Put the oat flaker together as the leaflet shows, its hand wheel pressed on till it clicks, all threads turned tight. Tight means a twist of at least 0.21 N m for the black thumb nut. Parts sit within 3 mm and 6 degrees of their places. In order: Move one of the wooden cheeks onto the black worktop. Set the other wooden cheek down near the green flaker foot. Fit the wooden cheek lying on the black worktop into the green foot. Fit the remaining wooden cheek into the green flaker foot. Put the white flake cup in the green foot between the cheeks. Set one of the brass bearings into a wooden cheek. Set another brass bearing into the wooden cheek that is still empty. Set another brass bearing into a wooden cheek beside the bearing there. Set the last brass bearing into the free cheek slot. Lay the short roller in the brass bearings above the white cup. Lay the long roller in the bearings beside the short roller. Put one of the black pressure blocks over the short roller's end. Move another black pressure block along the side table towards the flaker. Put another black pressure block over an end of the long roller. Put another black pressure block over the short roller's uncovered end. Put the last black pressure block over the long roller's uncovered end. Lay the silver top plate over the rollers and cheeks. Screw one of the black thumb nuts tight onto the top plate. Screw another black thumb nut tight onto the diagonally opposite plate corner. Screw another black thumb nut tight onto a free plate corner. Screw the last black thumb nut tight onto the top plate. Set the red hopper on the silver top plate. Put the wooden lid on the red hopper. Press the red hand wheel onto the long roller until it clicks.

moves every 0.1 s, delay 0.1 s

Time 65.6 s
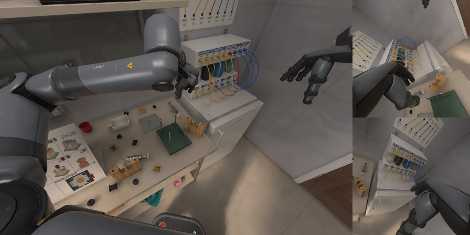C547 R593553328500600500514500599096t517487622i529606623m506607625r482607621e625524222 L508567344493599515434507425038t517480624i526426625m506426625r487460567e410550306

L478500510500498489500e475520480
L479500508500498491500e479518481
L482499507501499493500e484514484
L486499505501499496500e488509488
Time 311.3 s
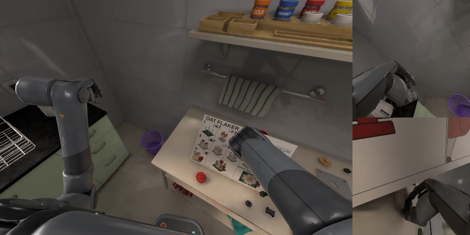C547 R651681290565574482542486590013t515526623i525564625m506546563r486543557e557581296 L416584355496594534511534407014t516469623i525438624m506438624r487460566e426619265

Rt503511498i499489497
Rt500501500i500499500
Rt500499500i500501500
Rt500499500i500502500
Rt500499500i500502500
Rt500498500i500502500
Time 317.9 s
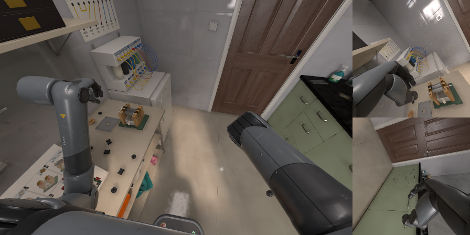C547 R649665288565574482541486590027t517516623i526577625m506544575r487540566e554570299 L417584355496594534511534407014t516469623i525438624m506438624r487460566e426619266

B500500484
R499500501 L498500499 B500500489
hold
B505500499
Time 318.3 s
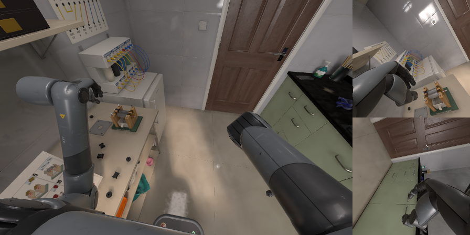C547 R649666288565574482541486590027t517516623i526577625m506544575r487540566e553570300 L416584355496594534511534407014t516469623i525438624m506438624r487460566e426619265

B514500501
B526500500
B537500500
B547500500
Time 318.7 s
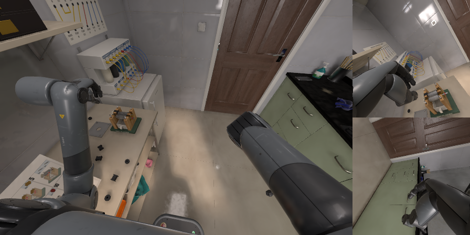C547 R649665289565574482541485590027t517516623i526577625m506544575r487540566e554570304 L416584355496594534511535407014t516469623i525438624m506438624r487460566e426620269

B556500500
B561500500
B564500500
B565500500
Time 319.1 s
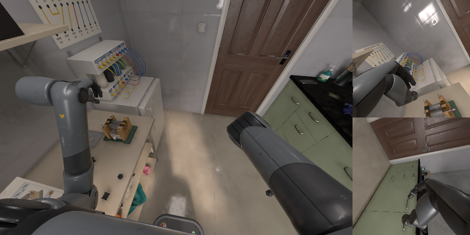C547 R649665288565574482541486590027t517516623i526577625m506544575r487540566e554570303 L416584355496594534511534407014t516469623i525438624m506438624r487460566e426620268

B565500499
B562500499
B555500499
B548500500
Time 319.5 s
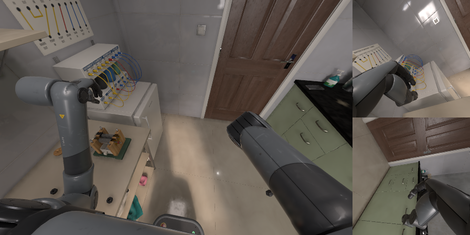C547 R649666288565574482542486590027t517516623i526577625m506544575r487540566e554570302 L416584355496594534511534407014t516469623i525438624m506438624r487460566e426619267

B538500500
B528500500
B516500500
hold
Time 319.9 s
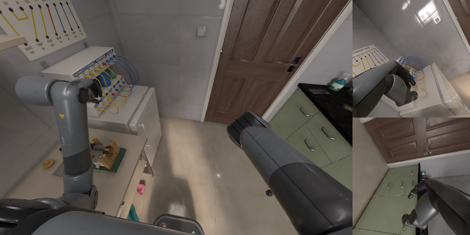C547 R649666288565574481542486590027t517516623i526577625m506544575r487540566e553570299 L416584355496594534511534406014t516469623i525438624m506438624r487460566e426619264

B500500505
B500500512
B500500520
R499500502 B500500527
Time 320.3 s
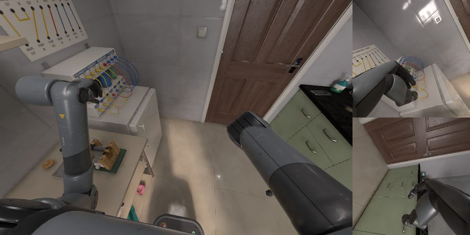C547 R649665288565574482542486590027t517516623i526577625m506544575r487540566e552570301 L416584355496594534511534407014t516469623i525438624m506438624r487460566e425620265

B500500534
R499499501 B500500540
L498499498 B500500545
B500500550
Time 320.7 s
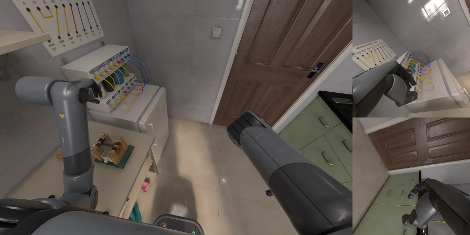C547 R649665288565574482542486590027t517516623i526577625m506544575r487540566e551570300 L416584355496594534511534407014t516469623i525438624m506438624r487460566e425619263

B500500556
R500500501 B500500562
B500500566
R499500501 L499500499 B500500571
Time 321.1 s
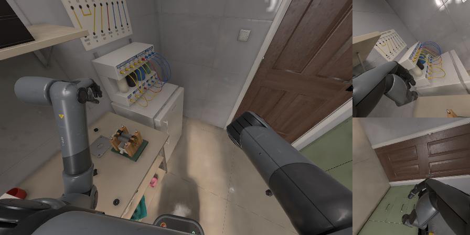C547 R649665288565574482542486590027t517516623i526577625m506544575r487540566e551570301 L416584355496594534511534407014t516469623i525438624m506438624r487460566e424619263

B500500574
B500500578
B500500581
B500500583
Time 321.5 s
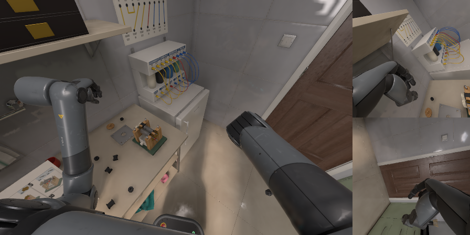C547 R649665289565574482542486590027t517516623i526577625m506544575r487540566e550570301 L416584355496594534511534407014t516469623i525438624m506438624r487460566e424619262

B500500584
B500500586
L499500499 B500500586
R500500500500499500500 B500500586
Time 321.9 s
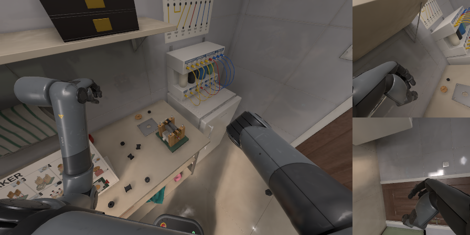C547 R649665289565574482542486590027t517516623i526577625m506544575r487540566e550570301 L416584355496594534511534407014t516469623i525438624m506438624r487460566e424619262

B500500586
B500500585
B500500583
R500499499 B500500580
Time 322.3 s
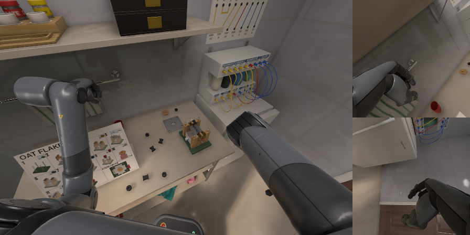C547 R649666289565574482541486590027t517516623i526577625m506544575r487540566e550570301 L416584355496594534511534407014t516469623i525438624m506438624r487460566e424620262

B500500576
B500500573
B500500569
L501499500 B500500564
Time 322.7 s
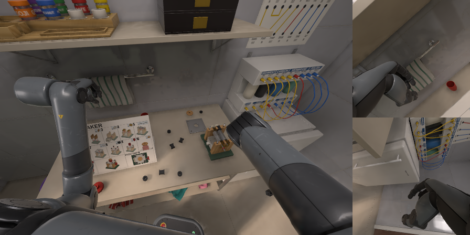C547 R649665289565574482541486590027t517516623i526577625m506544575r487540566e551570301 L416584355496594534511534407014t516469623i525438624m506438624r487460566e425620263

B500500560
R500500499 L501500500 B500500554
B500500548
B500500542
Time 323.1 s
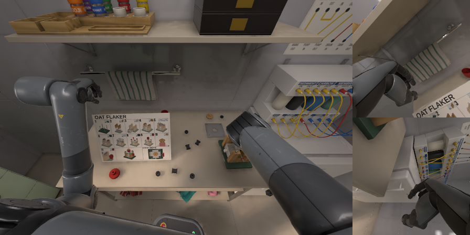C547 R649665288565574482541486590027t517516623i526577625m506544575r487540566e552570300 L416584355496594534511534407014t516469623i525438624m506438624r487460566e425620263

R501501499 B500500536
B500500530
R501500499500501500500 L501500500 B500500523
B500500516
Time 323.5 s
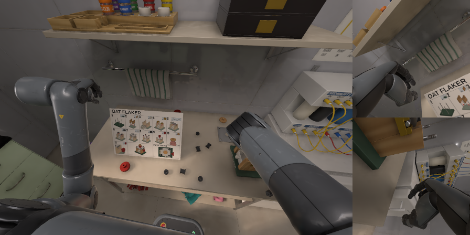C547 R649665288565574482541486590027t517516623i526577625m506544575r487540566e552570300 L416584355496594534511534407014t516469623i525438624m506438624r487460566e426620264

R501500499 L502500501 B500500509
hold
L501499500
hold
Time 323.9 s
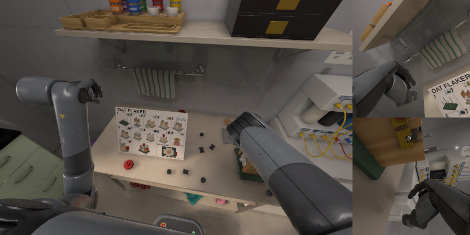C547 R649665288565574481542486590027t517516623i526577625m506544575r487540566e553570300 L416584355496594534511534407014t516469623i525438624m506438624r487460566e426620265

hold
hold
hold
Rt499495501i501507501m500500508
Rt499485501i502517501m500509528
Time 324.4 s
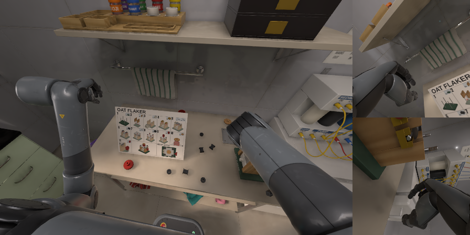C547 R649665288565574481542486590029t517515624i526578626m506543577r487540566e553570300 L416584355496594534511534407014t516469623i525438624m506438624r487460566e426619265

Rt500476500i502522500m500536545
Rt500477498i502519498m500560539
Rt501485497i501513497m500547521
Rt500493498m500528503
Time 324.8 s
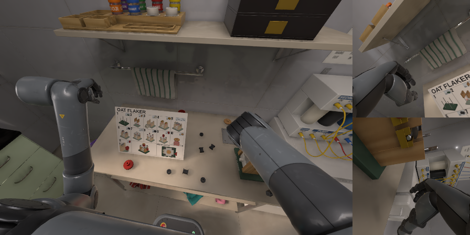C547 R649665288565574481542486590093t517490623i529603625m506595626r487540566e553570300 L416584355496594534511534407014t516469623i525438624m506438624r487460566e426619265

Rm500512499
hold
R500496501t500504501i500496501m500495500
R500487501t500510502i499490501m500488500e501488503
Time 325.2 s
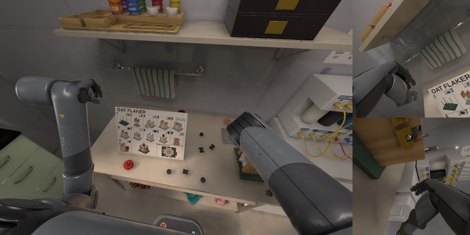C547 R649665288565574481542486590096t517488622i529605624m506605625r487540566e553570300 L416584355496594534511534407014t516469623i525438624m506438624r487460566e426619265

R500476500t500511502i499489501m500488500e501479505
R500464500t500512501i499488500m500489500e498470506 L499500499
R500456500t500511500i499489500m500488500e495465505
R500453500t500509500i499489500m500489500e494461504
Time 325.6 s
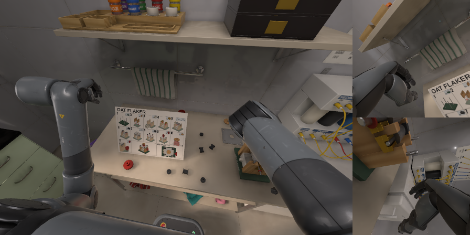C547 R649651288565574482541486590070t517503624i527589625m506589625r487540566e552558302 L416584355496594534511534407014t516469623i525438624m506438624r487460566e426619265

R500454500t500510500i500496500m500495500e495462502 L500500500
R500454499t500503500i500496500m500496500e490466499 L501500501
R501454499t500502500i500497500m500498500e490466497
R501453500t500502500e492462495
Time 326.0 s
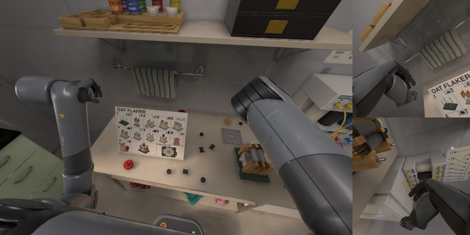C547 R649631288565574482541486590056t517510624i527582625m506582625r487540566e548542302 L416584355496594534511534407014t516469623i525438624m506438624r487460566e426619265

R501457500t500504500m500497500e492462494 L500500499
R500467500t500499500m500500499e495470493
R500477500t500502500i500498500m500499500e497479494
R501490500t500501500i500500499m500501500
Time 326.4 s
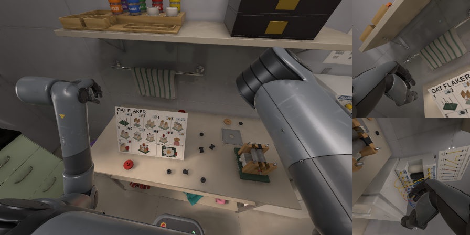C547 R649616288565574482541486590053t517511624i527581625m506580624r487540566e546529299 L416584355496594534511534407014t516469623i525438624m506438624r487460566e426619265

R501498500i500501500
Ri500501500
R500500500
hold
R503499500502500500500
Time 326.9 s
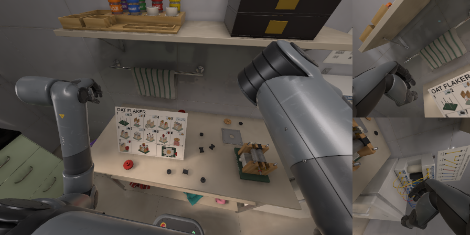C547 R649615288565574482541486590052t517513624i527581625m506581625r487540566e546529299 L416584355496594534511534407014t516469623i525438624m506438624r487460566e426619265

R508499499506500501500e506512504
R515499498510500502500e510525507
R519498498513500503500e513532508
R520496498516498504500e518539507
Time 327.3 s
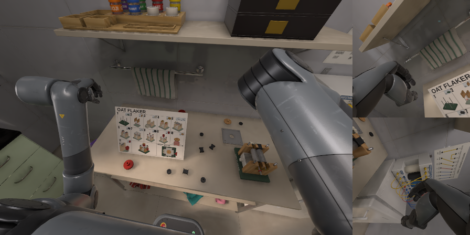C547 R654615288563577489542478588052t517513624i527581625m506581625r487540566e550537301 L416584355496594534511534407014t516469623i525438624m506438624r487460566e426619265

R518495497517496506500e520545506
R514495496515495509500e520547502
R509496496513494511500e519549498
R503498496510493513500e517548495
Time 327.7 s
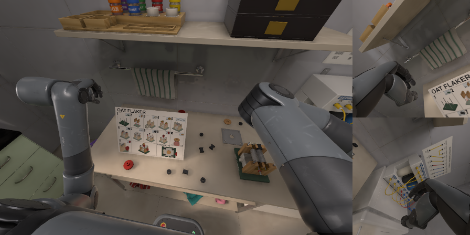C547 R660613287554584511541463583052t517513624i527581625m506581625r487540566e558557302 L416584355496594534511534407014t516469623i525438624m506438624r487460566e426620265

R498499496507494513500e514540493
R496501496504495512500e511531493
R495501498503496509500e509522493 L499500499
R497500498502498506500e505513496
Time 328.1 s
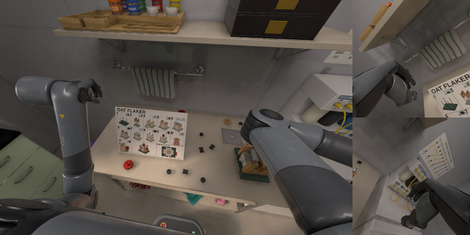C547 R659613286536591523540463584052t517513624i527581625m506581625r487540566e563571299 L416584355496594534511534407014t516469623i525438624m506438624r487460566e426619265

R499500499
hold
hold
R500500499 L500500501
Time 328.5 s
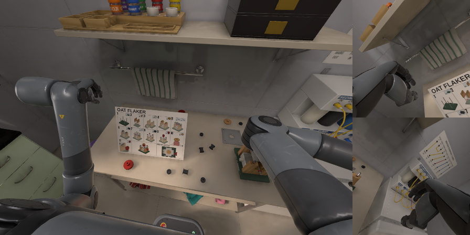C547 R658613286532591524541463584052t517513624i527581625m506581625r487540566e564573299 L416584355496594534511534407014t516469623i525438624m506438624r487460566e426620264

hold
Re495518494
Re491533488
Re490538484
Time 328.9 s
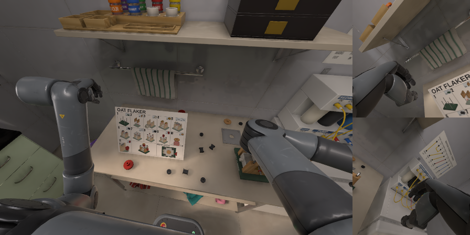C547 R658613286533591524541463584052t517513624i527581625m506581625r487540566e562580297 L416584355496594534511534407014t516469623i525438624m506438624r487460566e426620265

Re492537482
Re493536480
Re494534478
Re495531478
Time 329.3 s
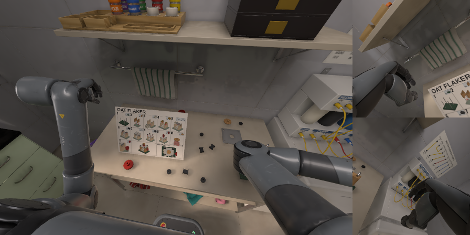C547 R658613286532592524541464584052t517513624i527581625m506581625r487540566e559595288 L416584355496594534511534407014t516469623i525438624m506438624r487460566e426619265

R500501500
Re499507494
hold
R500500500
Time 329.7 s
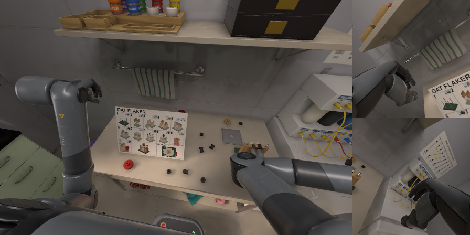C547 R658613286533591524541463584052t517513624i527581625m506581625r487540566e559600284 L416584355496594534511534407014t516469623i525438624m506438624r487460566e426619265

hold
hold
Re499514487
Re498528473
Re498532466
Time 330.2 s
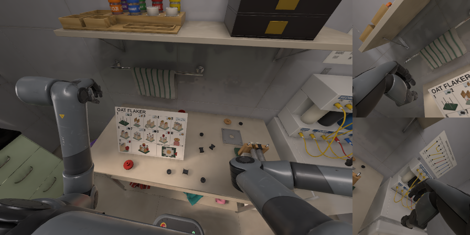C547 R658613286533591524541464584052t517513624i527581625m506581625r487540566e558606279 L416584355496594534511534407014t516469623i525438624m506438624r487460566e426619265

Re500529465
Re501527464
Re503525461
Re504522460
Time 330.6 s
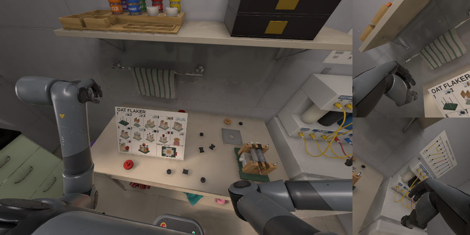C547 R658613286533591524541464584052t517513624i527581625m506581625r487540566e559617263 L416584355496594534511534407014t516469623i525438624m506438624r487460566e426619265

Re505519459
Re507517457
Re508514455
R500501500e510511454
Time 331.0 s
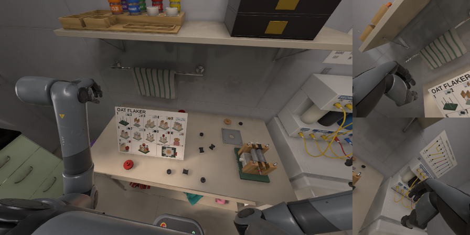C547 R658613286533591524541464584052t517513624i527581625m506581625r487540566e562625245 L416584355496594534511534407014t516469623i525438624m506438624r487460566e426619265

Re511508453
Re513505452
R500500499e515501452
Re516497452
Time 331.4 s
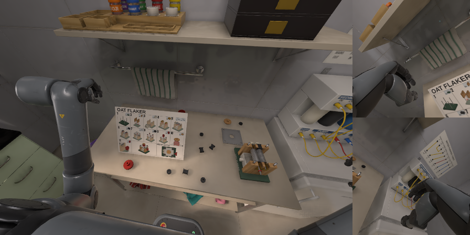C547 R658613286533591524541464584052t517513624i527581625m506581625r487540566e568627224 L416584355496594534511534407014t516469623i525438624m506438624r487460566e426619265

R500497499500500500500e518493455
R500487500e520491467
R496480503e521491477
R483487512499501501500e511496489
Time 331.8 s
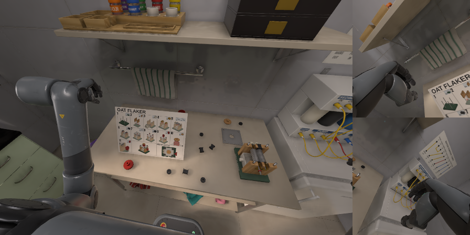C547 R658609287533591524541464584052t517513624i527581625m506581625r487540566e576624210 L416584355496594534511534407014t516469623i525438624m506438624r487460566e426620265

R469498522497502502500e503498493
R461510528497502502500e497499492
R460519529497503502500e496499491
R460522528496503502500e491502500
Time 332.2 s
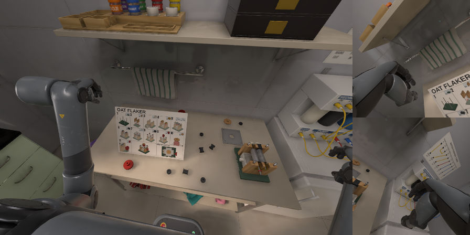C547 R643612297531593518545469584052t517513624i527581625m506581625r487540566e576623206 L416584355496594534511534407014t516469623i525438624m506438624r487460566e426619265

R460522528496502502500e494501503
R460523528497502503500e497501505 L501500500
R460523528496503503500e497503509
R460523529496503502500e500503513
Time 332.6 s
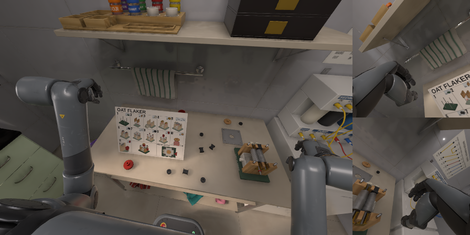C547 R625622309528595511550475583052t517513624i527581625m506581625r487540566e574624209 L416584355496594534511534407014t516469623i525438624m506438624r487460566e426619265

R459523529496502502500e500503515
R460522528497502502500e499504519
R460522529497502503500e501503521
R460523529496503503500e501502524
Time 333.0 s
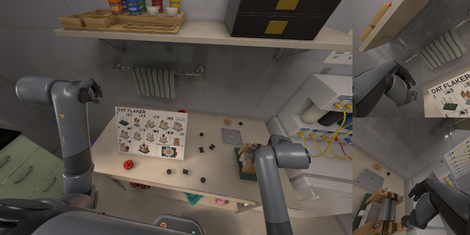C547 R607632321526596505554481582052t517513624i527581625m506581625r487540566e574625216 L416584355496594534511534407014t516469623i525438624m506438624r487460566e426619265

R460523528496503502500e498502527
R460523528497502502500e501501528
R459522529497502503500e501500530
R460522528496503503500e503497533
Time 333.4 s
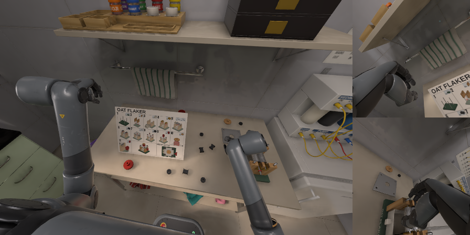C547 R590641333523597499558487581052t517513624i527581625m506581625r487540566e574626229 L416584355496594534511534407014t516469623i525438624m506438624r487460566e426619265

R460523528496503503500e499496534
R460523528497502503500e498495535
R460524528497502503500e499493537
R465528525496503503500e499491535
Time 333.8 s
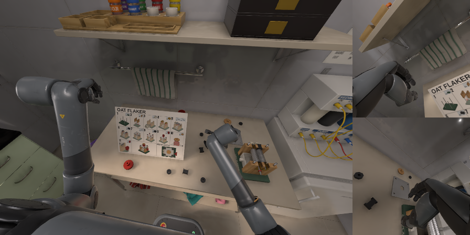C547 R572652345519598492561494579052t517513624i527581625m506581625r487540566e574623244 L416584355496594534511534407014t516469623i525438624m506438624r487460566e426619265

R473532520496503503500e500490530
R485531511497503502500e499494518
R496525503498502502500
R500514500
